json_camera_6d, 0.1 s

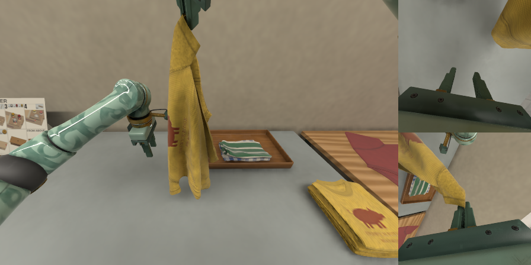R -16 -199 228, 1 -3 100, -72 -70 -1, 3. L -177 61 492, 1 77 64, 0 64 -77, 41. Base. Head 0 34. Camera 1307, 0 -83 -56
{"right": {"position": [-0.016, -0.199, 0.228], "rotation": [-0.695, 0.718, 0.025, -0.719, -0.695, -0.012], "gripper": 0.003}, "left": {"position": [-0.177, 0.061, 0.492], "rotation": [1.000, -0.005, -0.002, 0.001, 0.642, -0.766], "gripper": 0.041}, "base": [0.000, 0.000, 0.000], "head": [-0.001, 0.600]}

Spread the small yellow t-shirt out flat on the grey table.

{"right": {"position": [-0.015, -0.199, 0.229], "rotation": [-0.695, 0.719, 0.024, -0.719, -0.695, -0.013], "gripper": 0.002}, "left": {"position": [-0.177, 0.060, 0.493], "rotation": [1.000, -0.004, -0.002, 0.001, 0.642, -0.767], "gripper": 0.041}, "base": [0.000, 0.052, 0.000], "head": [-0.001, 0.601]}
